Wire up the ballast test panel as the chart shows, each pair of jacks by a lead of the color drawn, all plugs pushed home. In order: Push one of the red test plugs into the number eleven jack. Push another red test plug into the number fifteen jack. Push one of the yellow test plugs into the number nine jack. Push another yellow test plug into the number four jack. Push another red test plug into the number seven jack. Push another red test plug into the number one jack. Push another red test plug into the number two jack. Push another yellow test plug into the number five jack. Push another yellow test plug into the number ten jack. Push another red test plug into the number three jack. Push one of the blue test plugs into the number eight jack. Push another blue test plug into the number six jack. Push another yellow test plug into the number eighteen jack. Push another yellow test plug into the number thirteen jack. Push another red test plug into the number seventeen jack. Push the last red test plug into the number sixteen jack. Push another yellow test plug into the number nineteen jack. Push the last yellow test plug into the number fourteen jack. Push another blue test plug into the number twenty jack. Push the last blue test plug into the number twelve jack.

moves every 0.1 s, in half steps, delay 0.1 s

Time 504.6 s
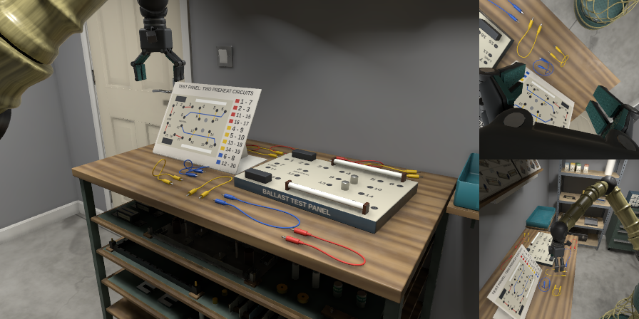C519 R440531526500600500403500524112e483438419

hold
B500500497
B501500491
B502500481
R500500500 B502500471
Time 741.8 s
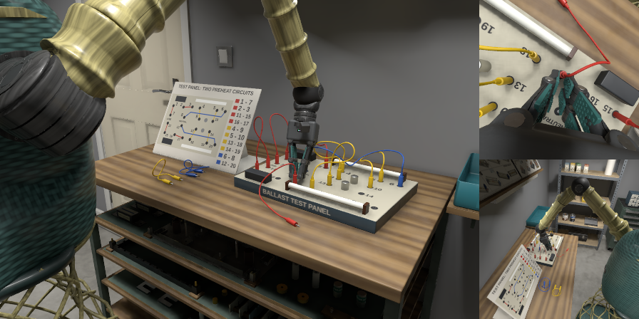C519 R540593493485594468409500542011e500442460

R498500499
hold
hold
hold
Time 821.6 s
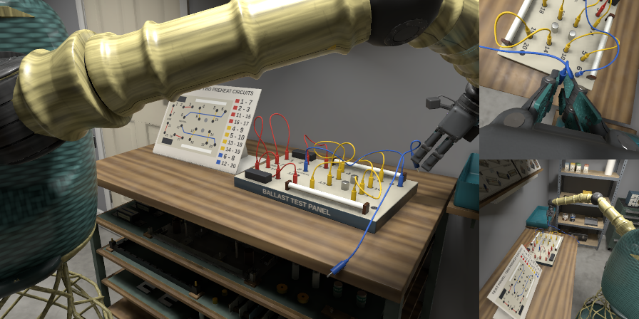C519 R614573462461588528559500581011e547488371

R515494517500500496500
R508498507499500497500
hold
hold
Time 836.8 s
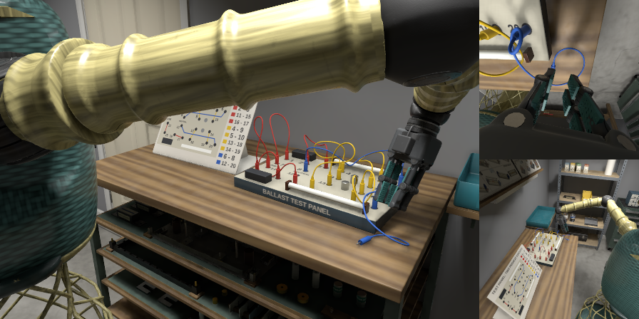C519 R581583426462590478550500414026e544497340

R504520500
R506534496
R502544494
R487544489
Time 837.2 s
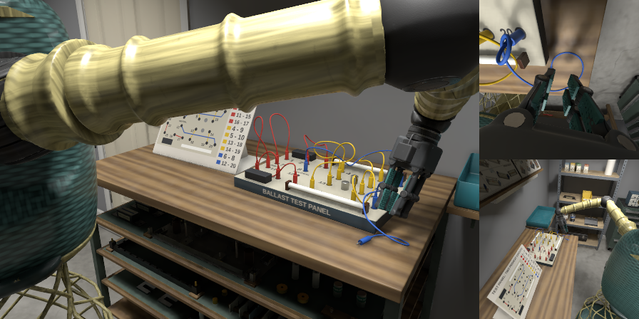C519 R582589426462590478550500414026e545498341

R471538487
R458526488
R451516494e493510474
R455508500500498500500
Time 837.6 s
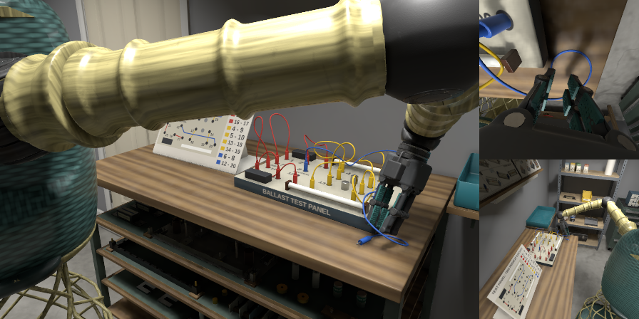C519 R575597423462590478550500414026e544500338

R463504503
R474500505500498500500
R481500504
hold
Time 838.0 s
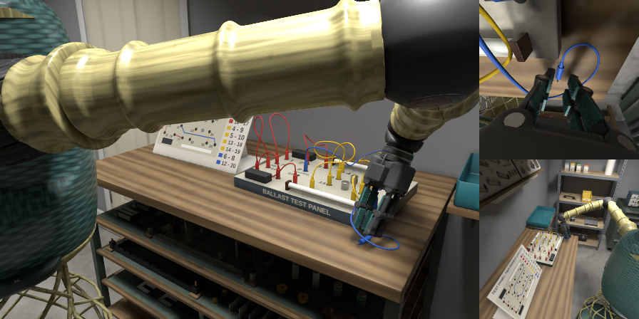C519 R568598424463590477552500415026e544501335

hold
hold
hold
hold
R497506501500492500500
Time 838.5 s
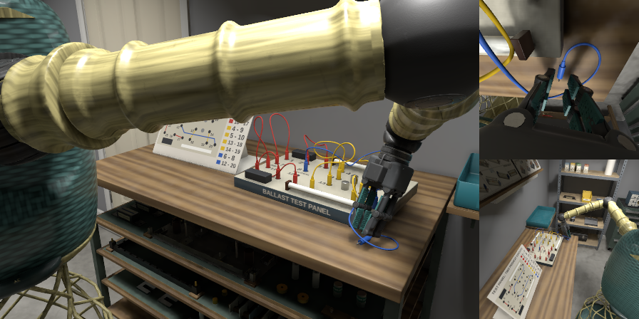C519 R568598424463590477552500414026e543501335

R497512501500484500500
R497518501500486500500
R497520501500490500500
R498516499
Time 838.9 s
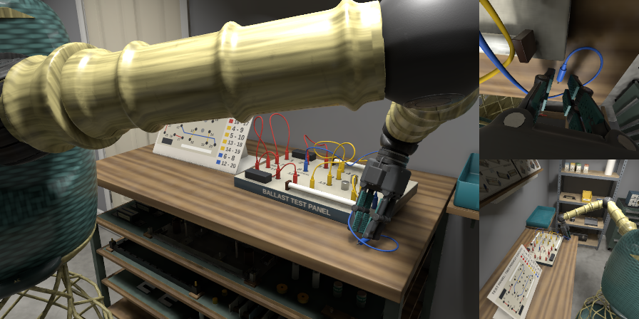C519 R567600424464590475558500419026e544501337

R500510500
hold
R498502499
hold
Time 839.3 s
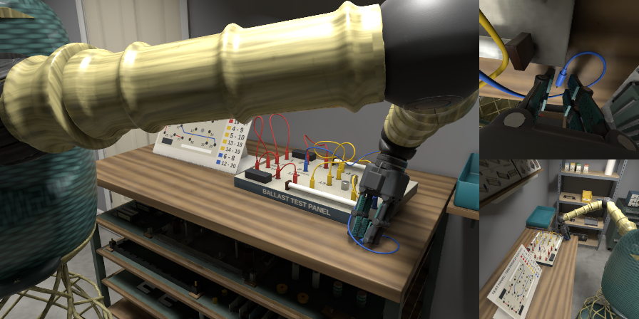C519 R567602424465590474560500420026e544502337

hold
hold
R498500499
R498500499499500502490
R498498499499502502474
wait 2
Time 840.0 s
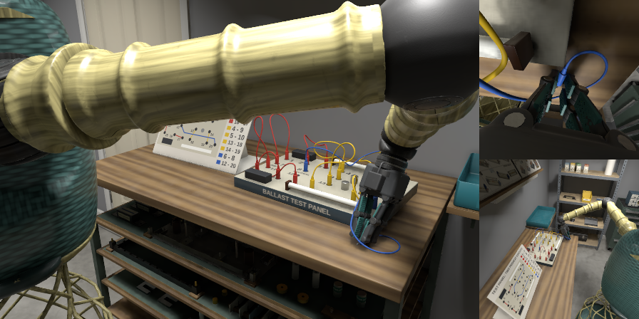C519 R567602424464590474560500420011e544502337

R497496501
R497484501
R499466502501504498500e494490487
R497440501502516494500e486482469
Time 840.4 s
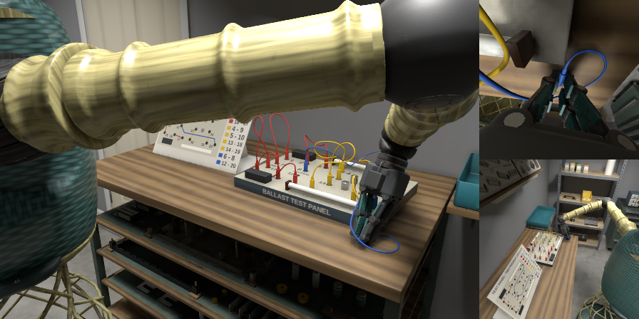C519 R567601423464590474560501420011e544501337

R495418502505530491500e478478451
R494406504508546486500e471476437
R492406510507558481500
R488408519505564481500
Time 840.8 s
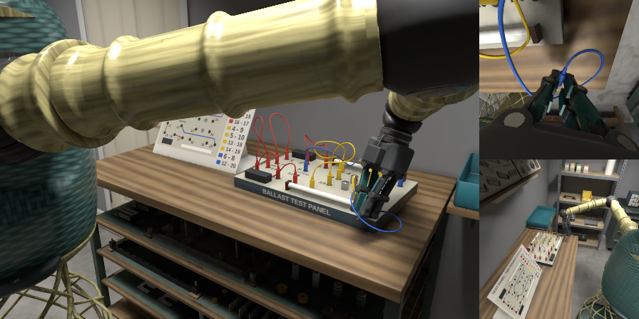C519 R566585424467593485541500409011e540497327

R483412532504566480500
R479420548500568478500e482464485
R476430562498566478500e492458510
R473440575496566477500e500446534
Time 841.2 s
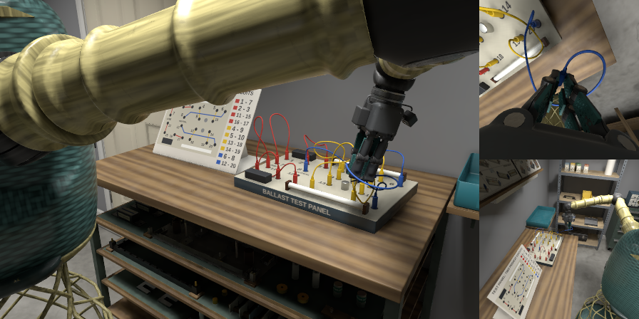C519 R563566431479598501492500400011e534489319

R470448583493566478500e505436560
R470456589490566481500e507428582
R469466591488566482500e507424604
R472476594486566482500e506424623
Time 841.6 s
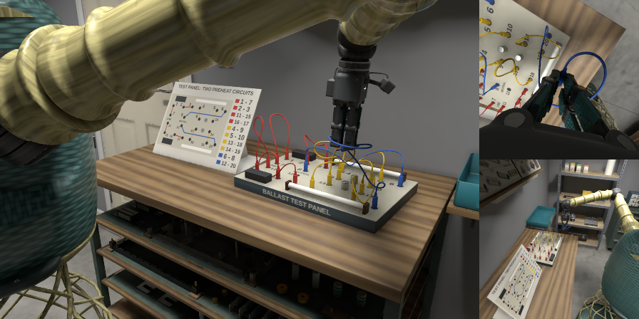C519 R557555448496600502445500417011e535476331

R471482596483566483500e502428638
R471488596482568486500e496436649
R474494595480568490500e490448653
R475496593479566492500e486462653
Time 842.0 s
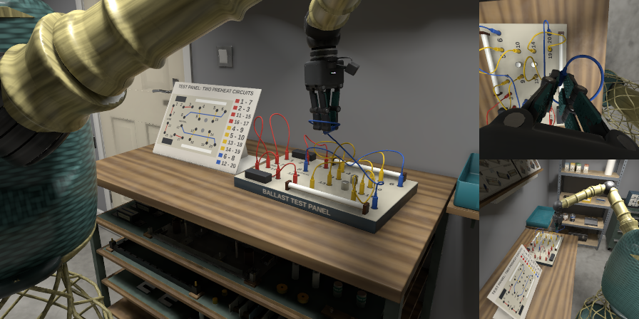C519 R551551468506599488411500454011e535460361

R477496592479566494500e483474650
R476500589479564498500e483492644
R477508588480564501500e483508637
R480526580480566503500e488528626
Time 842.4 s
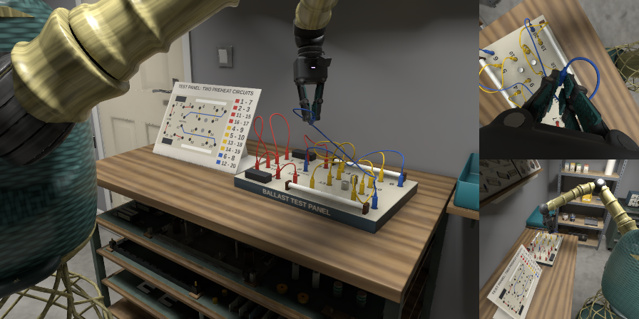C519 R546550488499595470400500502011e532454394

R483546571478566507500e496548610
R490570554481564510500e507564586
R495590535485560511500e517574560
R499602514490544509500e522572537
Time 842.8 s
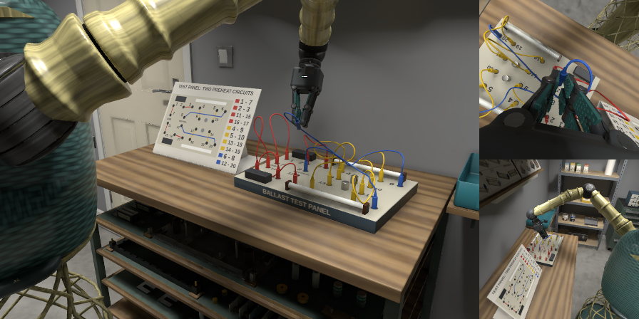C519 R543560504477589460413500550011e530464418

R501602503494526504500e522564521
R500588500e516552515
R499570502e511540511
R498548499e506524507
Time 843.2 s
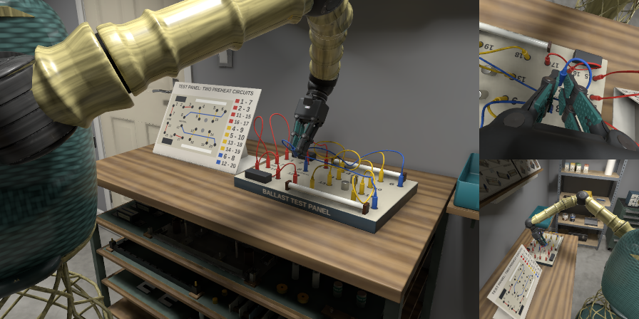C519 R543581506464585461427500568011e534478425

R500528500
R498514499
hold
hold
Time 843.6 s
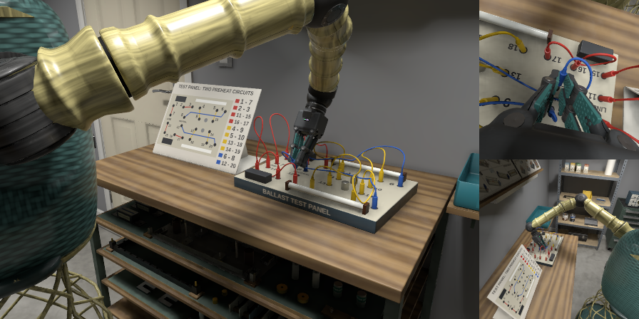C519 R543589506464585461427500568011e535482426

hold
hold
hold
R500500500
R500504500
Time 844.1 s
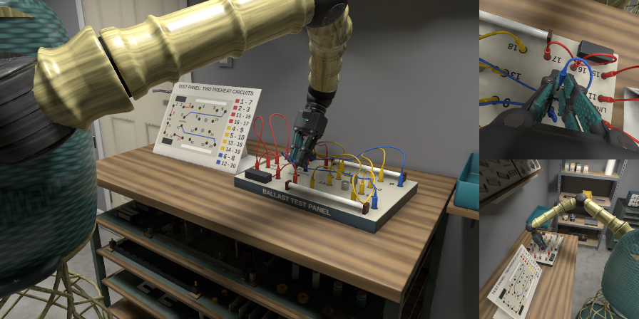C519 R543588506464585462427500568011e535482426

R500508500499502502500
R503512499
R503512499
R500510500
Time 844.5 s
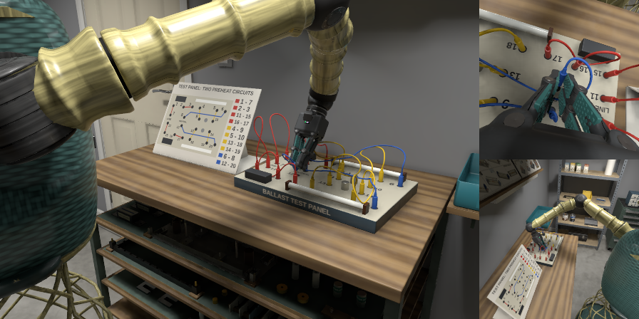C519 R543591506463585462427500569011e536483426

R497506501
R497504501
R500504500
R500502500
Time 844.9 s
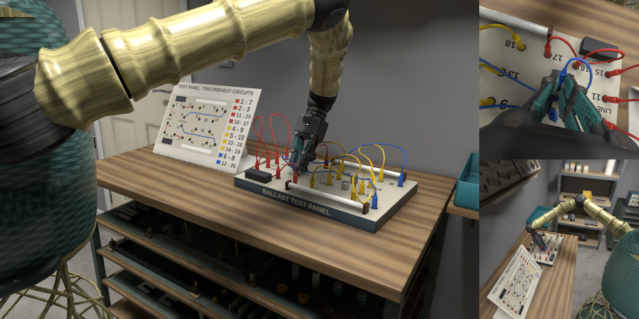C519 R543592506464585462427500569011e536484427

hold
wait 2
R500502500
R500504500
hold
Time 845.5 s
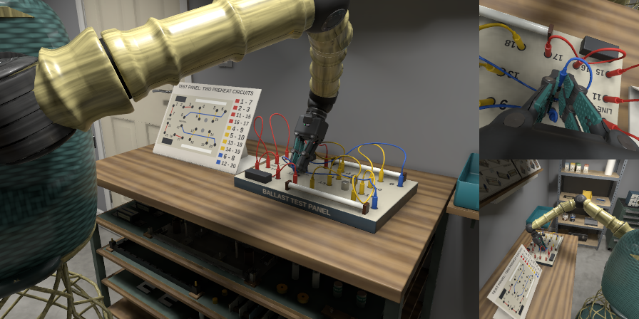C519 R543592506464585462427500569011e536484427

R501500503503500499500
R504496506507500494500
R509496510511500489500
R512500513513500488500
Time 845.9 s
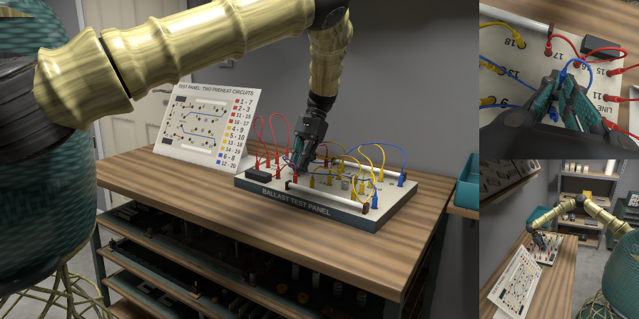C519 R543592506466587464427500569011e536483426

R513504516513500488500
R511508515513500488500
R510510513513500488500
R508508507516500487500
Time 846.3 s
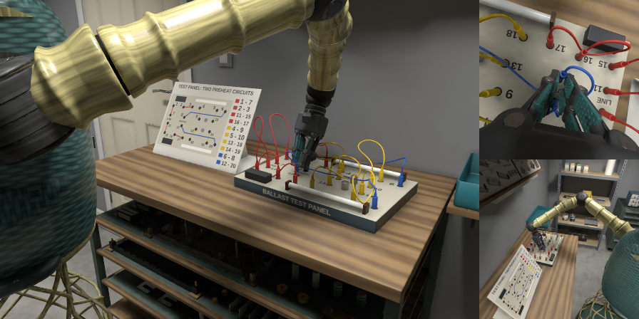C519 R545591508472592471427500569012e535479424

R503502503513500488500
hold
R503500503503500497500
hold
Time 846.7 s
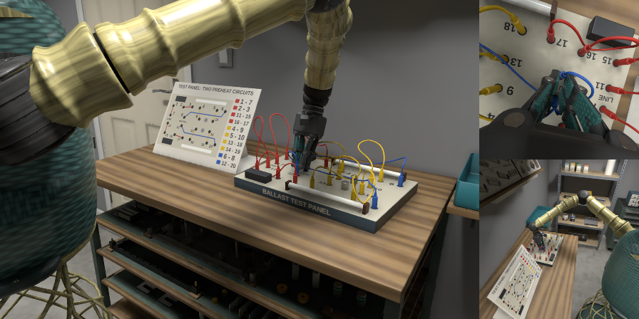C519 R546592509478595477427500569011e535476421

hold
R503502503
R505506504
R505512504
R505516504
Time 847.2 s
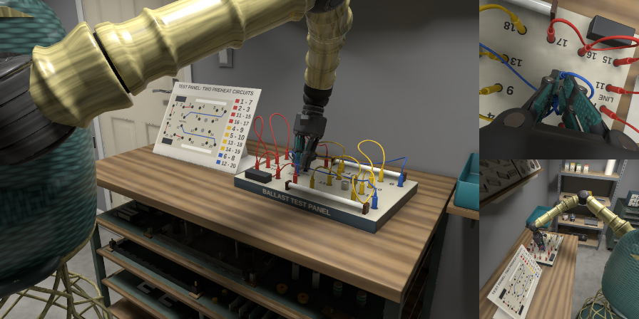C519 R546592509478595477427500569011e535476421

R505520504
R506522502
R504522501
hold
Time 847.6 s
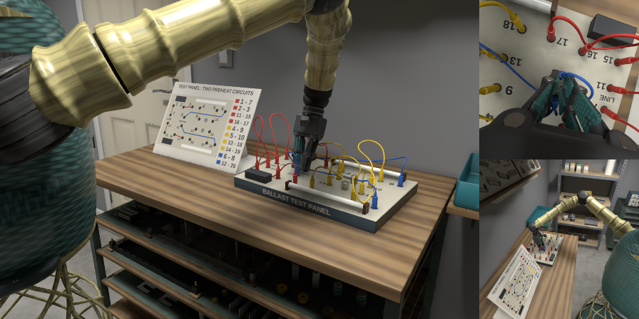C519 R546593509478595477427500568011e535477422

hold
hold
hold
hold
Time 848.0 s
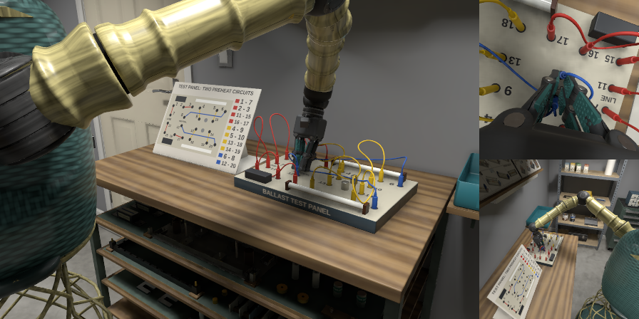C519 R546594509478595477427500568011e535477422

hold
R504508501
R504502501501500498515
hold
R504500501
hold
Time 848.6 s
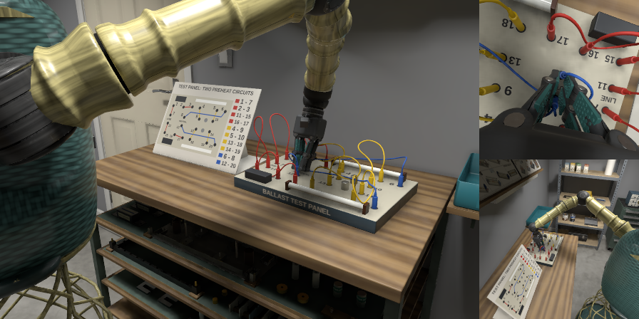C519 R546594509478595477427500568011e535477422

hold
hold
R503498503
R506480507
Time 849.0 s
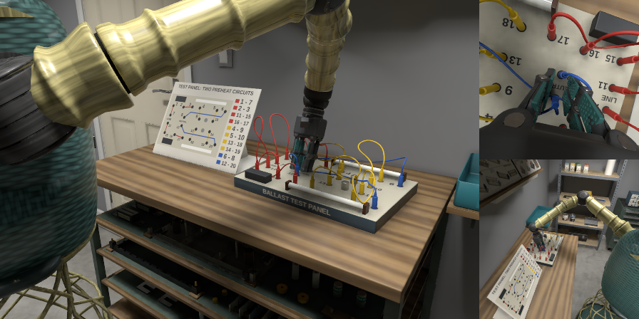C519 R546594509478595477427500568026e535477422

R511456511e495484496
R518422520e491474495
R525394525e484462496
R529378531e480458501
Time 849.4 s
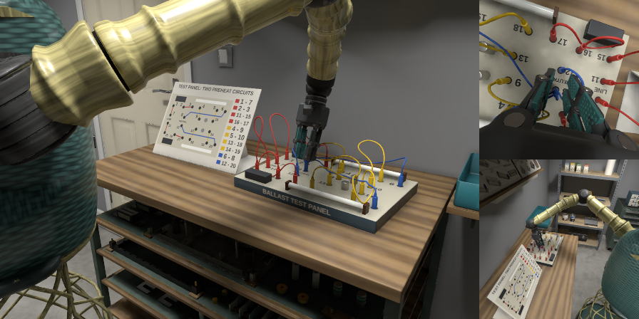C519 R549582512478595477427500568026e534474421

R524374531e478460507
R523374528e477462508
R517378522e476462506
R498384506e477454493
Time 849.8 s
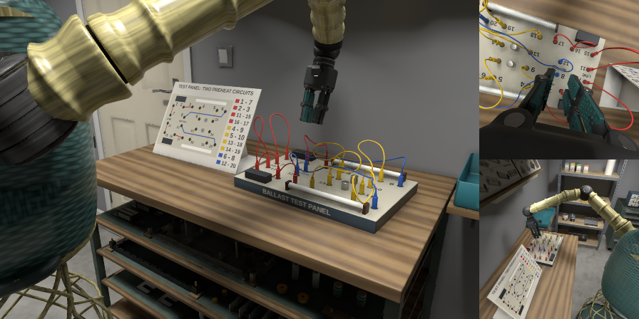C519 R554555518479595478427500568026e529465422

R473396487e476444474
R437434463e481440450
R409474447e487444435
R411496448e489454440
